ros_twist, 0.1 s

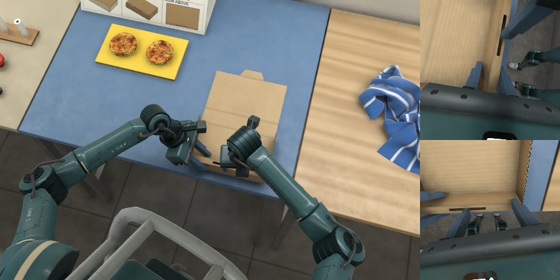R 482 -42 58, 9 0 -100, 19 -98 2, 83. L 488 67 29, -4 -57 -82, -100 0 5, 32. Base. Camera 67 -105 1184, 38 14 -91, 28 -96 -3

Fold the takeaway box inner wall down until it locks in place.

right_twist: {linear: {x: 0.000, y: 0.000, z: 0.000}, angular: {x: 0.00, y: 0.00, z: 0.00}}
right_gripper: {position: 0.083}
left_twist: {linear: {x: -0.021, y: -0.002, z: -0.016}, angular: {x: 0.00, y: -0.13, z: -0.02}}
left_gripper: {position: 0.021}
cmd_vel: {linear: {x: 0.000, y: 0.000}, angular: {z: 0.00}}
